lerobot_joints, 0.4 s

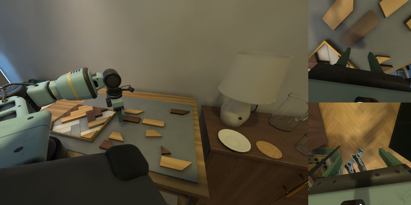R joints 146 96 -92 139 -73 109 -99, 286 -401 147, 1 -1 -100, -57 -82 0, 110. L joints 119 110 -85 120 92 -95 0, 289 555 71, 0 1 -100, -17 -99 0, 53. Torso joints 380. Base. Head 55 32. Camera 175 73 445, 49 69 -53, 82 -57 0
{"right_j1.pos": 146.5, "right_j2.pos": 96.2, "right_j3.pos": -91.6, "right_j4.pos": 139.1, "right_j5.pos": -72.6, "right_j6.pos": 108.8, "right_j7.pos": -99.4, "right_grip.pos": 100, "left_j1.pos": 118.8, "left_j2.pos": 110.1, "left_j3.pos": -84.8, "left_j4.pos": 119.6, "left_j5.pos": 92.3, "left_j6.pos": -94.6, "left_j7.pos": -0.3, "left_grip.pos": 48, "t1.pos": 380.4, "forward.pos": 0.0, "left.pos": 0.0, "turn_left.pos": 0.0, "pan.pos": 55.1, "tilt.pos": 32.1}

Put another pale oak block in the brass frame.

{"right_j1.pos": 146.5, "right_j2.pos": 96.3, "right_j3.pos": -91.5, "right_j4.pos": 139.2, "right_j5.pos": -72.6, "right_j6.pos": 108.8, "right_j7.pos": -99.4, "right_grip.pos": 100, "left_j1.pos": 116.0, "left_j2.pos": 92.3, "left_j3.pos": -82.5, "left_j4.pos": 113.4, "left_j5.pos": 91.9, "left_j6.pos": -94.1, "left_j7.pos": -16.8, "left_grip.pos": 48, "t1.pos": 380.7, "forward.pos": 0.1, "left.pos": 0.1, "turn_left.pos": 0.0, "pan.pos": 55.0, "tilt.pos": 32.0}
